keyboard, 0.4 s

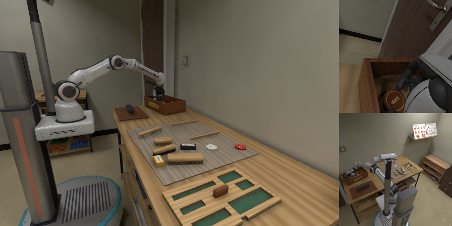R -142 389 1624, -19 98 1, 4 -1 100, 28, tips 23 32 156, 24 100 156, 9 64 89, -14 61 80, -31 60 72. Base. Camera 440, 0 29 96, 100 -1 0

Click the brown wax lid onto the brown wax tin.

> a1 f8 x15 thumb 1 6 -3 index 1 -5 -2
